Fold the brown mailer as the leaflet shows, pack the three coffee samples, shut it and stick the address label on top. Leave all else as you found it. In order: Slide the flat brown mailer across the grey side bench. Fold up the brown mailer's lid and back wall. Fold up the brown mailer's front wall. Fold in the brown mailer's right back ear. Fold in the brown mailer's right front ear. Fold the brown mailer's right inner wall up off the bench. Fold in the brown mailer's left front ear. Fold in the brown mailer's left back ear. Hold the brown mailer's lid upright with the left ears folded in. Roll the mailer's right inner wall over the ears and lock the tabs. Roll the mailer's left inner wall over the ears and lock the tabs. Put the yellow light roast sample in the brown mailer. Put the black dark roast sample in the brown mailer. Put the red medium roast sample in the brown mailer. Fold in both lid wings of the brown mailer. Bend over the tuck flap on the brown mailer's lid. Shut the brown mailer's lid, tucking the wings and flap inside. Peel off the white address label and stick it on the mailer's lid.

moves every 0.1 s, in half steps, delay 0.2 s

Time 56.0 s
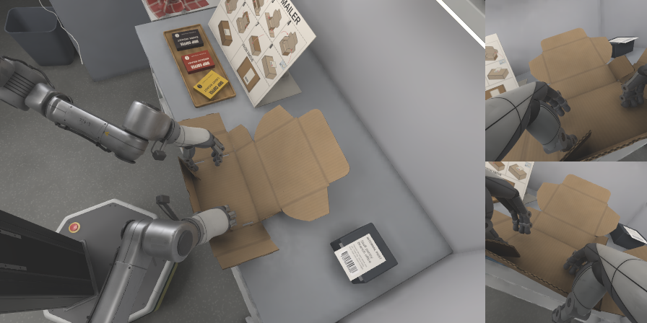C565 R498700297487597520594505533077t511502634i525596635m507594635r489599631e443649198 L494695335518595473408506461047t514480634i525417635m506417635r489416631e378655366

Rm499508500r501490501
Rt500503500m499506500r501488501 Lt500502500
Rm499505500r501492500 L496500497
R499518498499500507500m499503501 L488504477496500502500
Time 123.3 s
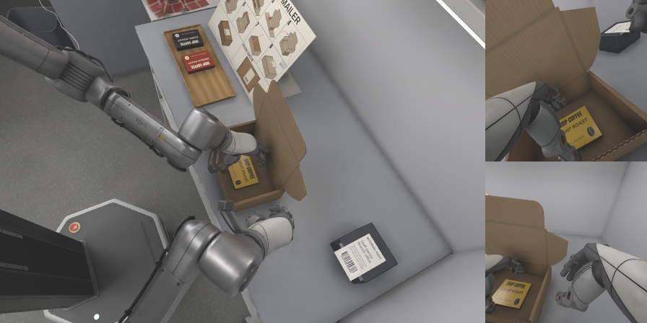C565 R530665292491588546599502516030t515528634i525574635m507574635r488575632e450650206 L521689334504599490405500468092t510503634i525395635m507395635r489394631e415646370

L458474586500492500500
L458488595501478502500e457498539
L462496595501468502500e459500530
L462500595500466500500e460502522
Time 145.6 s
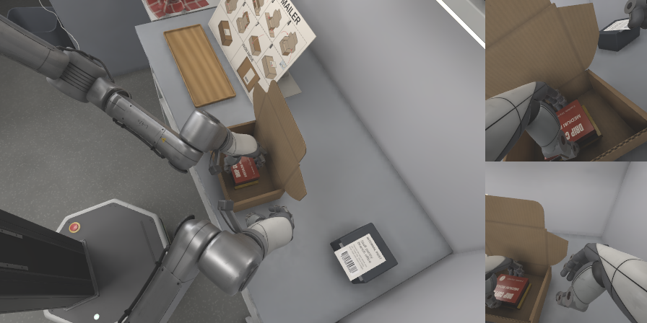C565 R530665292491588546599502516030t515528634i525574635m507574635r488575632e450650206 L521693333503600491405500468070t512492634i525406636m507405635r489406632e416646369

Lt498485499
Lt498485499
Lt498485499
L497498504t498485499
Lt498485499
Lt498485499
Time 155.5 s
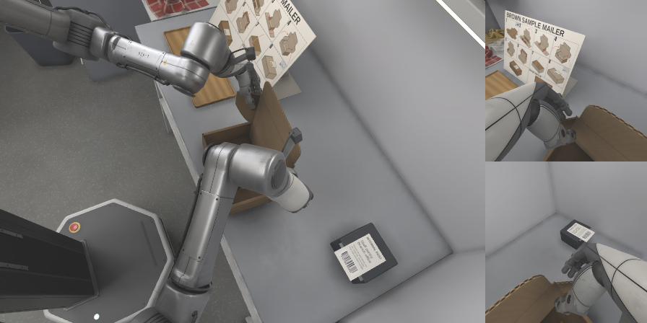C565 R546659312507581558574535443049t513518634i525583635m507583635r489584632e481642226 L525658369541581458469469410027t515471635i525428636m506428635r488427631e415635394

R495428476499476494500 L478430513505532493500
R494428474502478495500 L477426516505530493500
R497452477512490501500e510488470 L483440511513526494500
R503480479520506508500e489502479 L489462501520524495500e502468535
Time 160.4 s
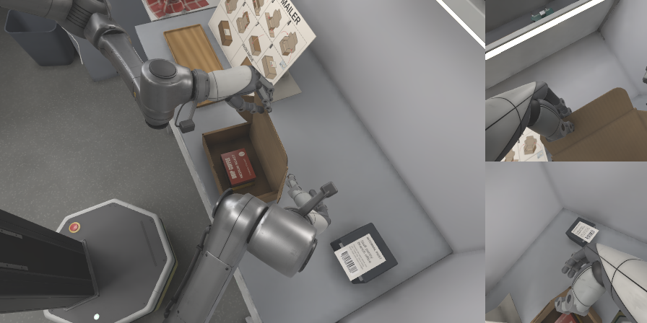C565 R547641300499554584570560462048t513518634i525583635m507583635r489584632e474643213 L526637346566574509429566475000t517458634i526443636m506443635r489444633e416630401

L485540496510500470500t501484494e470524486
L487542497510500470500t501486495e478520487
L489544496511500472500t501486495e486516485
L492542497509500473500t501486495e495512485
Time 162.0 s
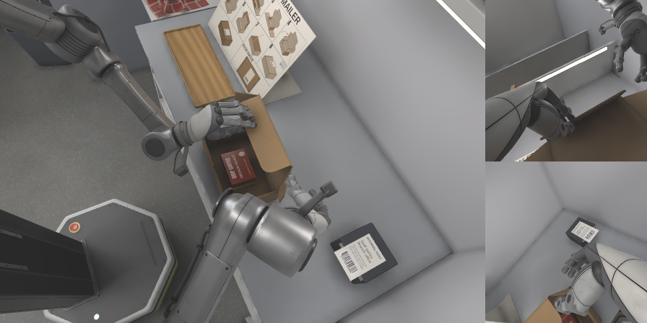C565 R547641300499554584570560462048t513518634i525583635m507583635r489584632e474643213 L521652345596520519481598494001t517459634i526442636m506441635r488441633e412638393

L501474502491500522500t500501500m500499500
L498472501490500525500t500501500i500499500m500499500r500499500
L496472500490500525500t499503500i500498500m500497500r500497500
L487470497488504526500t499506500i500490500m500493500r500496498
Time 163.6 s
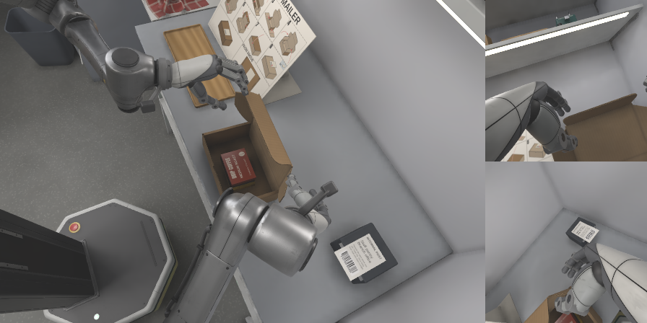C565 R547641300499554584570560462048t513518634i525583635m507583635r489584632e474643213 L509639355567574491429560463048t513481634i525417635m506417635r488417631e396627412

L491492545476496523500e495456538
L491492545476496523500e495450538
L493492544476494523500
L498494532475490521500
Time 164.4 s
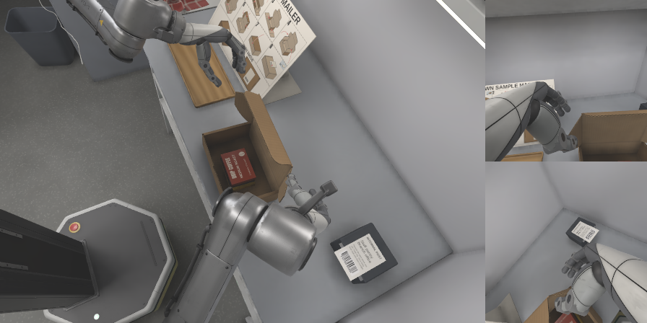C565 R547641300499554584570560462048t513518634i525583635m507583635r489584632e474643213 L508638370543583464421515441048t513481634i525417635m506417635r488417631e394611425

L514502511473484513500e519492502
L514502511473482513500e517492503
L513502512472482512500
L513500512472484512500
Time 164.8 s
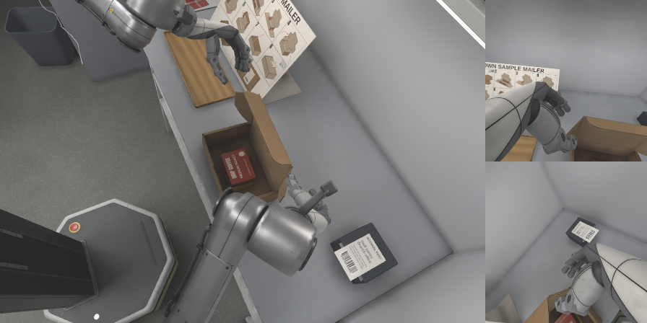C565 R547641300499554584570560462048t513518634i525583635m507583635r489584632e474643213 L511638373541577450430491429048t513481634i525417635m506417635r488417631e397609425

L513502512472484512500
L513502512472484512500
L512502510473484513500
L514502511473484513500
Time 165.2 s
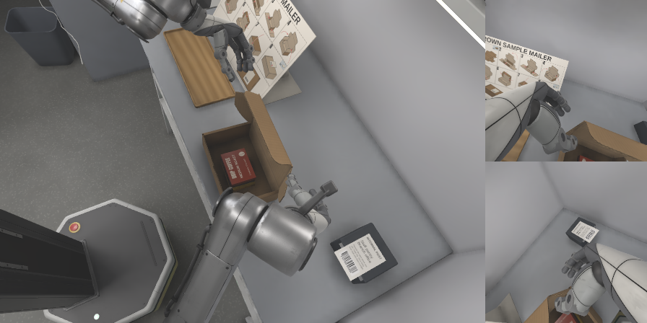C565 R547641300499554584570560462048t513518634i525583635m507583635r489584632e474643213 L514639375541569440439472426048t513481634i525417635m506417635r488417631e398610425

L514502511472484512500
L512502510472484512500
L509502509474484511500
L505502506484490508500
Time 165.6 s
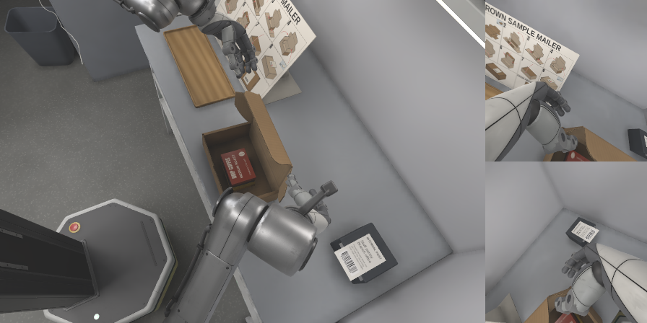C565 R547641300499554584570560462048t513518634i525583635m507583635r489584632e474643213 L518639377542559431452450428048t513481634i525417635m506417635r488417631e401610424

hold
hold
hold
Le504516489
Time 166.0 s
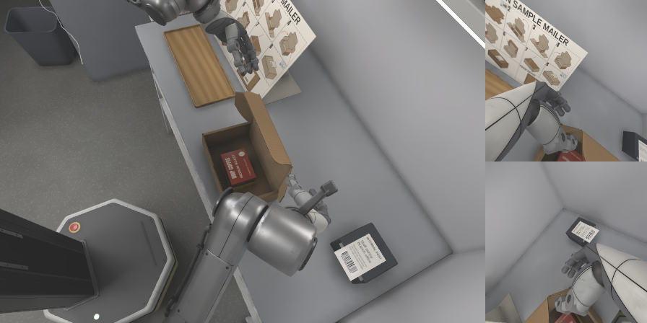C565 R547641300499554584570560462048t513518634i525583635m507583635r489584632e474643213 L519639378544554428459441431048t513481634i525417635m506417635r488417631e402610424

L499498498e503550465
Le504576442
Le509584428
Le513582419
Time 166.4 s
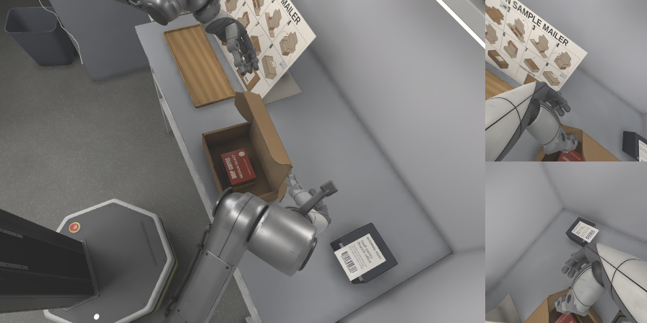C565 R547641300499554584570560462048t513518634i525583635m507583635r489584632e474643213 L519639378544554428459441431048t513481634i525417635m506417635r488417631e402619417

Le519576412
Le525568407
Le531560402
Le537552399
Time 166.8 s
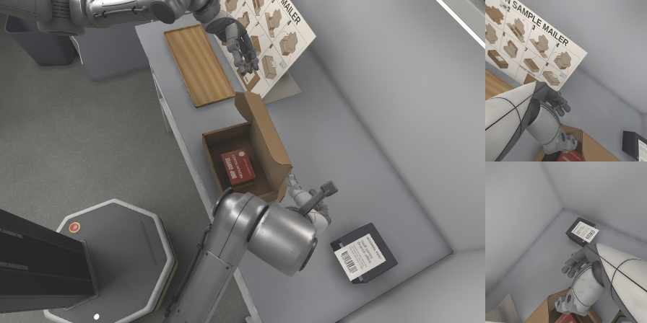C565 R547641300499554584570560462048t513518634i525583635m507583635r489584632e474643213 L519639378544554428459441431048t513481634i525417635m506417635r488417631e404632404

Le540542397
Le545532397
Le545520406
hold
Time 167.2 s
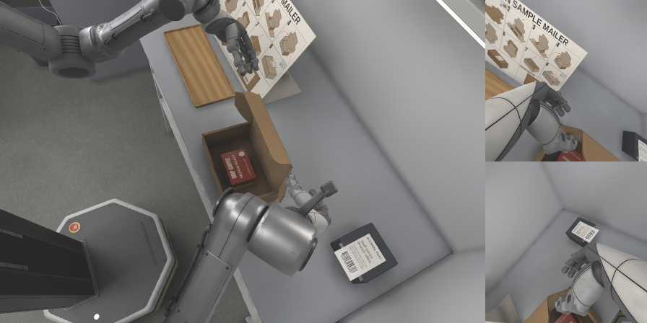C565 R547641300499554584570560462048t513518634i525583635m507583635r489584632e474643213 L519639378544554428459441431048t513481634i525417635m506417635r488417631e410643383

Le513500480
L496498502
hold
hold
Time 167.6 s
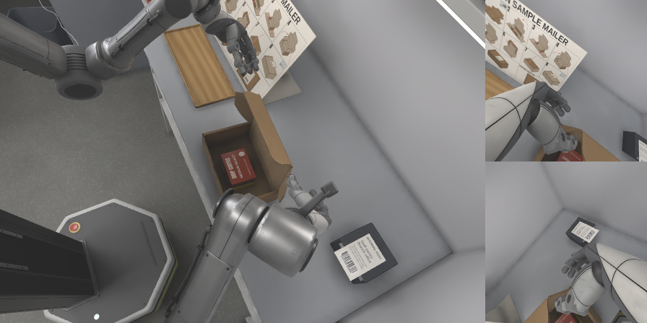C565 R547641300499554584570560462048t513518634i525583635m507583635r489584632e474643213 L519639378544554428459441431048t513481634i525417635m506417635r488417631e416646370

R496504522 L509502478500498500500e500498504
R491510545 L519508457e498498510
R490512552 L523514453e496496520
R488514548 L521516458e494492532
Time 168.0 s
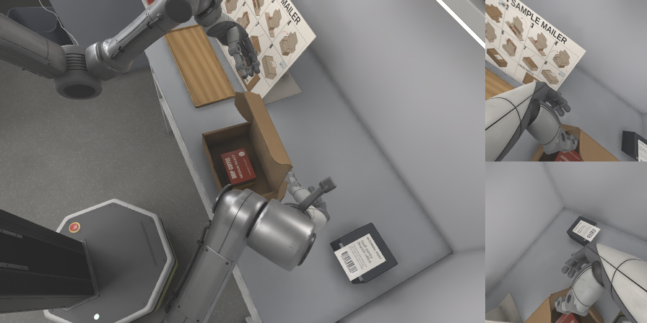C565 R547642303499554584570560462048t513518634i525583635m507583635r489584632e474643214 L521640374544554429459441430048t513481634i525417635m506417635r488417631e416646370

R479518526 L500520469e480496532
R471524501 L478524482e467508514
R470528488 L470528490499496498500
R475530490 L473530491499492498500
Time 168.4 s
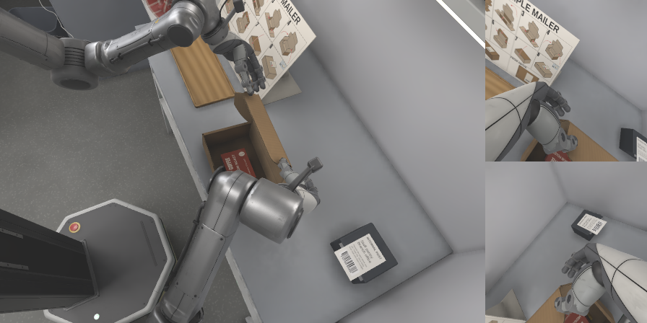C565 R544646311499555584570560462048t513518634i525583635m507583635r489584632e474645221 L523645367544555429460441430048t513481634i525417635m506417635r488417631e413645376

R485534496 L483532493500488500500e470510495
R490534503500502500500 L490530494500486500500e473506509
R491524509500508500500t501504499 L492524493500480500500e480508492
R488514513500516500500t500503500m500499500 L492512488500472500500e487510479
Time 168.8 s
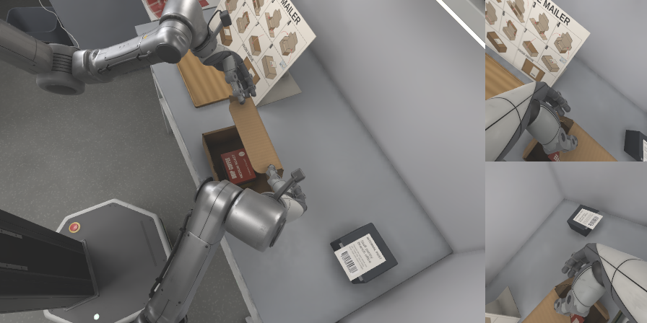C565 R539653309499554584570560462051t513515634i525583635m507583635r489584632e466648218 L519652365550554433465441427048t513481634i525417635m506417635r488416631e404649374

R485506514499522498500t500507500i500497500m500498500r500499500 L493502481500470500500e493506486
R483504515497526499500t501509500i500496500 L494498479500472500500e498504492
R484504517498524501500t501508499m500498499 L497500481500476500500e503502492
R487504518497522499500t500507499 L498500483500480500500e504502491
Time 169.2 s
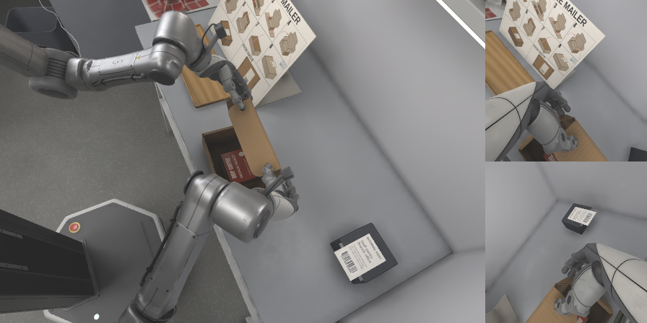C565 R538655311510554584565560454048t513517634i525581635m506581635r489585632e462651222 L518654363562554443479442421048t513482634i525417635m506417635r489415631e402650372

R487504518496518497500t500502500i500501500r499499500 L497500481502484499500e504502491
R484504517495512494500t499499500m500501500 L495500480505490497500m500502500r500502500e500502496
R478510509496502493500i500502500 L487506482505500497500m499504500e486504503
R474514502499494494500t499498500 L479510484503508496500m499505499e474504506
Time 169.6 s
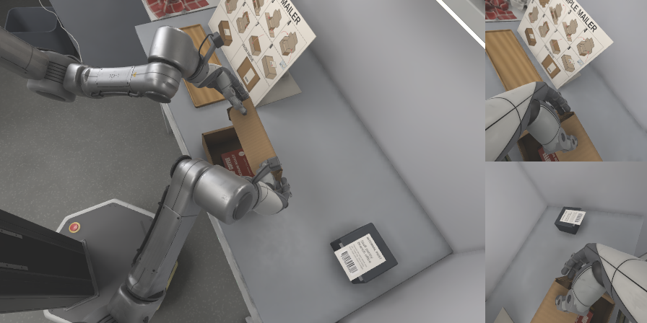C565 R536655313522555581559558444043t514521633i525580635m507581635r489586632e457653229 L518654360570555454491443418050t513482634i525417635m507414636r489416631e402651370

R480512501501494497500i500502500m500499500r500500499 L485508487m499506499
hold
Rr501501500 Lm500507499r500499500
Rt500505500i500498500m499495500 Li499502500m500508498
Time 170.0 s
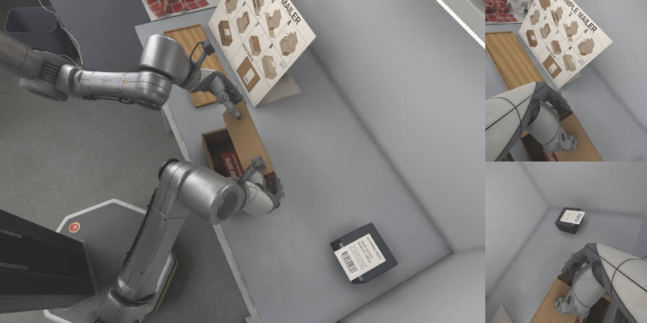C565 R531656313522555581562556445049t513518633i525582635m507584635r488586631e453654227 L514655358570555454488446417051t513481634i525416635m506413636r489417631e397652371

R497504504500498500500t501506500i499497500m499496500r500499500 L499502494500504500500i499503500m500508498
R489512501501492502500 L493506490501508497500m499509498
R481520498503486501500e496498470 L482512487503510496500
R473524496497484495500t501504500 L473518482509512496500m499509499
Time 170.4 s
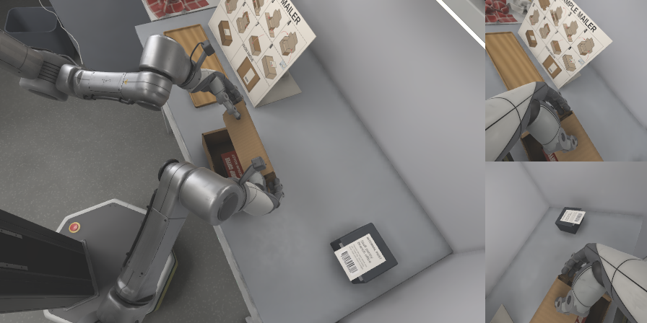C565 R531657313520555581564556447047t513519633i524580635m507584635r489586631e453654225 L514656358569555453486447416050t513481634i525416635m507415635r489416631e396652372

R468526494491486487500t501503500i500501500m499497500 L471522479515514495500m500509499
R468530494489490483500t501502500 L471528479520512495500i500503500
R469532496488490481500t501500500i500501500 L473530482520510495500
R473532496487492484500m500499500 L476530483518510496500
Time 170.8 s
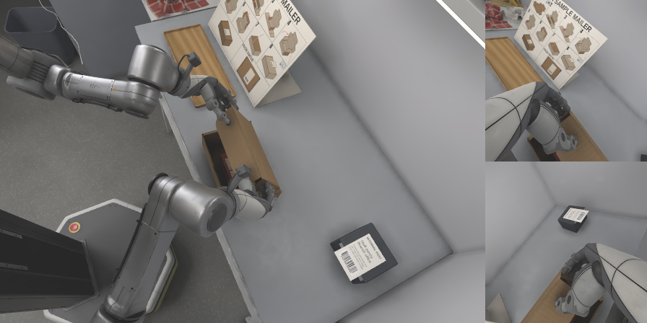C565 R525662311517557580573547451047t513519633i524582635m506583635r489585631e448654217 L508660356568558455478458412049t513482634i525417635m506417635r489416631e388653372

R477532498488494486500t501499501 L481530485516508496500e473500504
R482530500488494486500t501502501i500498500 L484528486514506497500e479498502
R482528500489494487500t501505500i500494499m500498499 L486528489515506499500t500498499
R484528499490496489500t502506499r500499500 L488528490513504500500
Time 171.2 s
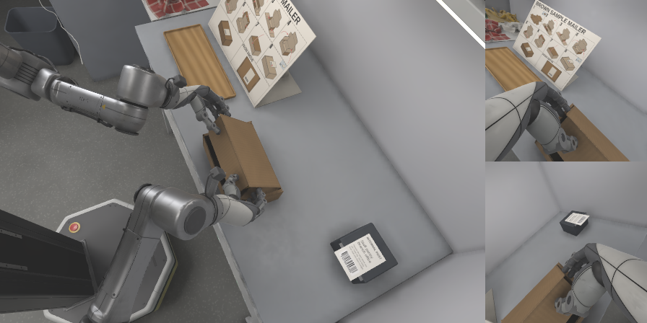C565 R520667309520562576580535451050t513517634i525584635m506583636r489585631e444654214 L503666354568562460473470409049t513483634i525417635m506419635r489416631e382653372

R487526502491498491500t501505500i499495500e491500496 L489526492511504499500m500504499
R493516504495498494500t501504500e498500496 L495516494506504499500t501497500m500503499
R497506504t501503500e502500499 Lm500502499
R499502503500500500500t501502500e501502502 L500502496500500500500m500501499
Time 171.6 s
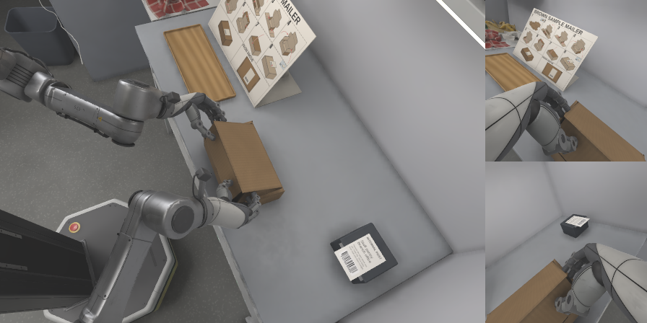C565 R518673308523565572583525451048t513519634i525585635m506581635r489585631e441654212 L501671353567565464471479407048t513483634i525417635m506421635r489416631e378653371

Rt501502500i499495500 Lt501497500
Rt501501500 Li500504500m500499500
Rt502501500
Rt502501500i500495499m500500501
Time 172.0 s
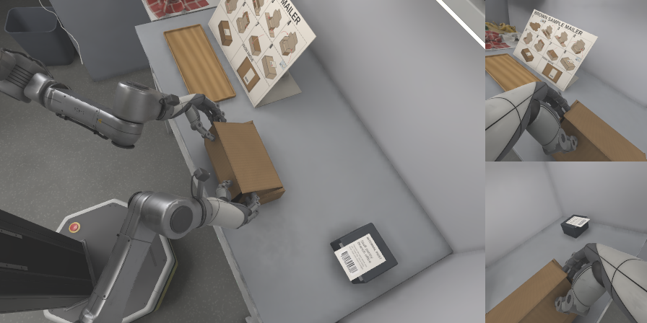C565 R517673308523565572584524451048t513519634i525586636m506581635r489585631e441654211 L501672352567565465471480407048t513482634i525416636m506420634r489416631e377654371

Rt502502500 Li499505500m500498501
Rt502502500 Li499506500
R496498500499500503500t502505499i499491499m500498499r500499500 L496500497499502503500
R485494492497500508500t502505499 L482494496496502509500t500497500i499507499m500499500
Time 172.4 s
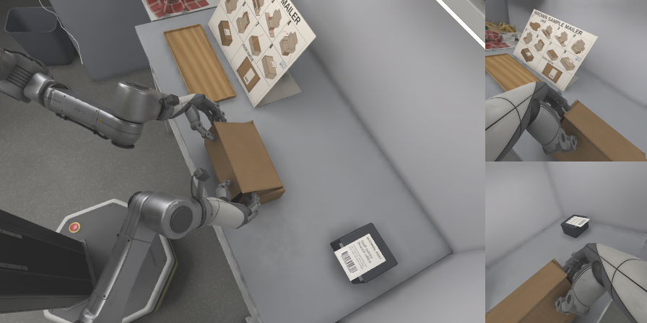C565 R517673308523565572584525451049t513519634i525586635m506582636r489585631e441654211 L501672352567565465471479407048t513482634i525415636m506418635r489416631e377654371

R474488484494500514500t502505499 L468490494494500514500
R466484477493500517500t502504500m500498500r500499500 L457486495493500517500
R465480475492498511500t502503500e501496488 L460490504496504515500e488492521
R469472482488496495500t500504500i501497500m500498500e502496486 L472502530508514503500t500501500e474482551
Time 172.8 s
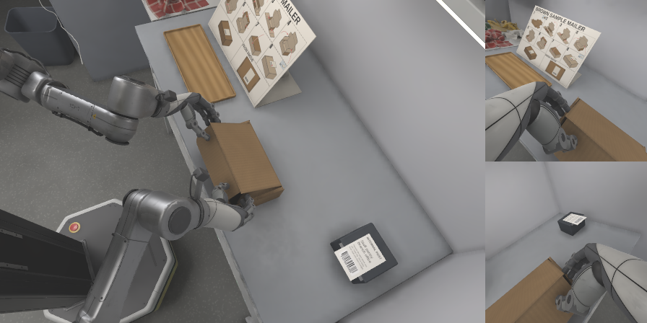C565 R514672306518569570581529450041t514523633i524580635m506580635r489584631e440654211 L496671352563568462472474407046t514480634i524419635m506417635r489416631e376654371

R473464491485494479500t500504500i501498500m500498500r500499500e499496489 L484514553519524493500t500502500i500497500e459472570
R475460495483492470500t500505500i500497500m500497500 L489518564521528487500i501496500e454464574
R478464496486492471500t499497501i500502501m500501501r500498500 L493514557519526488500i501496500e465464569
R487478497492496484500m500501501r500496500 L498506532
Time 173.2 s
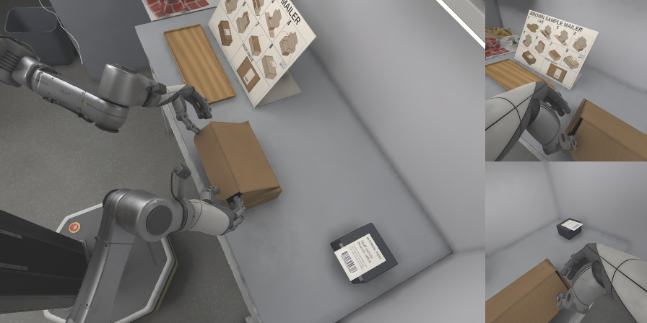C565 R507665302522574564585518450033t515527633i525576635m506577635r489583631e439653208 L491672359558572461461481410047t513482634i524420635m506417635r489416631e371650380

hold
hold
hold
hold
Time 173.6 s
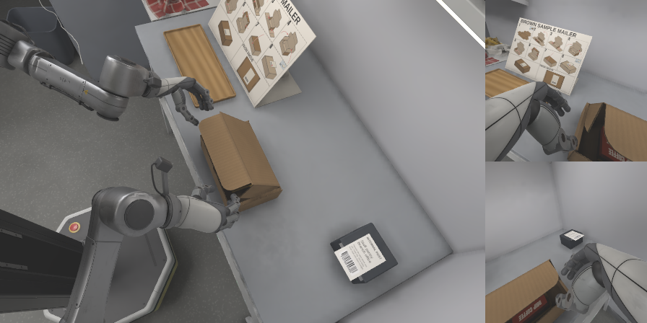C565 R506662301528575561587507452038t514524634i525578636m506578636r489579631e439653207 L490673365557572460453489412048t513481634i525417635m506417635r489416631e366645389

hold
R487482504494496487500 L530476512501514506500
R477466507485492474500 L561452523503526514500
R474462511483490470500 L574442528504532518500e608432600
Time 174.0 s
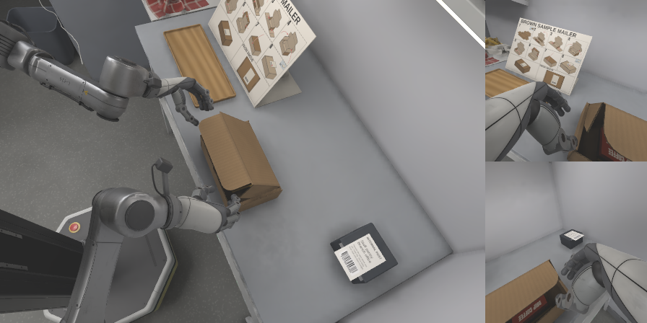C565 R505661301528575560588506452038t514524634i525578636m506578636r489579631e439653207 L491673365556572459452488413048t513481634i525417635m506417635r489416631e366645389

R474462515481490471500 L576446527504532518500e609424593
R476466532479488475500 L583468519503532519500r500501500e612428567
R481472552477486480500 L594492509503532519500e620436538
R486476561476484483500 L601508505503530519500e625442518
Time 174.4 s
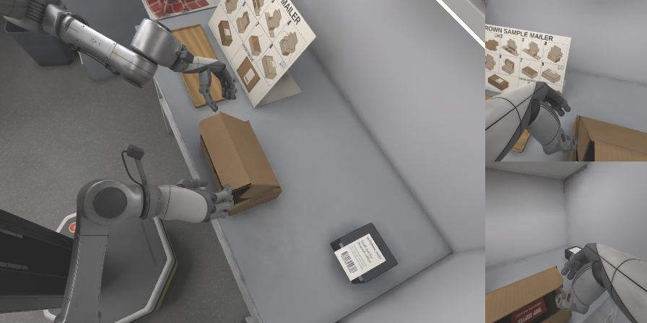C565 R500653304540575552589480459038t514524634i525578636m506578636r489579631e440653208 L507663370536579451435483426048t513481634i525417635m506417635r489416631e387633407

R486478561475484481500 L605520504502530517500
R488480557477484480500e542500553 L597536496502526517500
R493486553479482481500e547492539 L584552489503522514500
R499494547482478482500 L577564484504518513500
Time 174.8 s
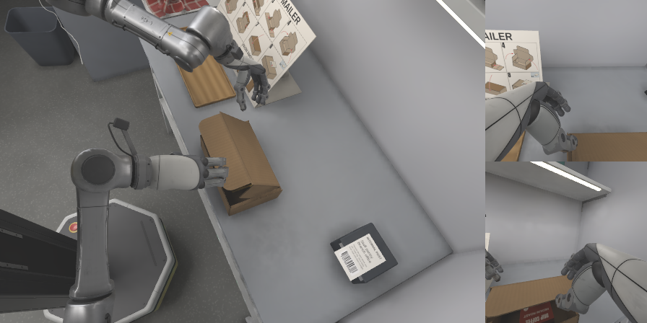C565 R498648317546578542589461475038t514524634i525578636m506578636r489579631e447655221 L528667371512583445423473443048t513481634i525417635m506417635r489417631e413621412

R504498540482478482500 L570574483505516511500
R506500539482478482500 L547586483505510506500
R507502541484476481500 L521588485
R505502542484476481500e554482509 L503558492
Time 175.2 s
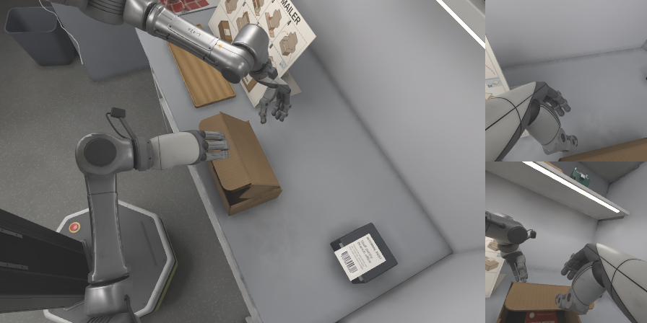C565 R498647328552577537584446495038t514524634i525578636m506578636r489579631e456653228 L544682368496584446418466454048t513481634i525417635m506417635r489417631e435615401

R504500543484476481500 L496522496502498499500
R505502542483476479500
R507502541481476480500
R507502541482476482500 L499498498
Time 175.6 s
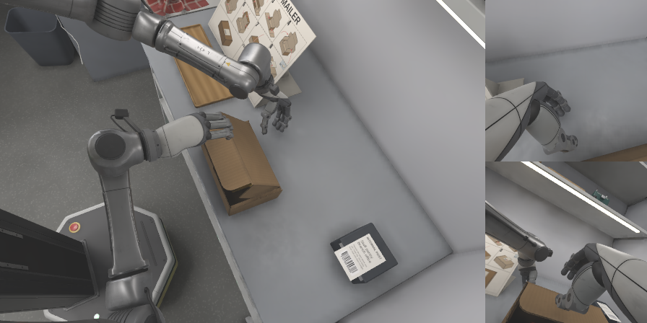C565 R501648338557573537572434520038t514524634i525578636m506578636r489579631e469649231 L545692367495584446418466454048t513481634i525417635m506417635r489417631e440619393

R506502539485478483500
R503500523491486491500
hold
R499498498
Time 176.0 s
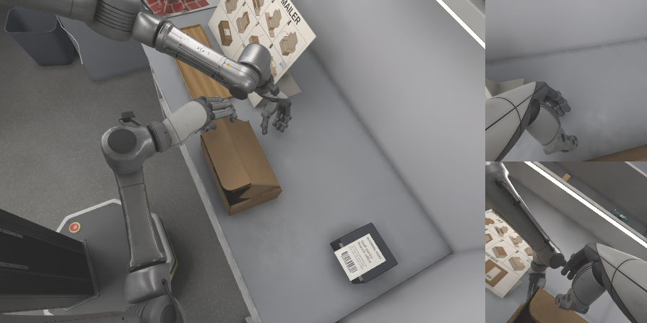C565 R502648346560571537560429537038t514524634i525578636m506578636r489579631e476645234 L545692367495584447418466453048t513481634i525417635m506417635r489417631e440619393

R499498498502500499500e509496500
hold
hold
R489504496500498500500 L481502489
